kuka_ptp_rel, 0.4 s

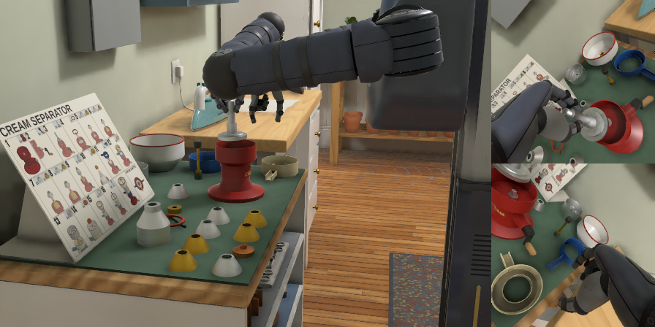R joints 88 99 -103 119 85 -40 -4, 425 -414 159, 0 -1 -100, 92 40 0, 37, tips 15 11 125, 15 83 126, 7 43 74, -10 40 66, -21 39 60. L joints 79 -2 -79 101 43 -100 80, 470 -142 239, 0 1 -100, -98 20 0, 10, tips 15 -34 124, 24 -60 126, 6 -58 125, -10 -43 56, -22 -42 51. Torso joints 708. Base. Camera 156 1319 517, 18 -95 -27, -98 -19 0

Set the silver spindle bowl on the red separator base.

R: PTP_REL {A1 -0.03, A2 0.04, A3 -0.05, A4 -0.08, A5 0.13, A6 0.10, A7 -0.18}
R: GRIP(37.0)
L: PTP_REL {A1 3.80, A2 -2.15, A3 -7.15, A4 -2.71, A5 2.94, A6 5.51, A7 5.52}
L: GRIP(0.0)
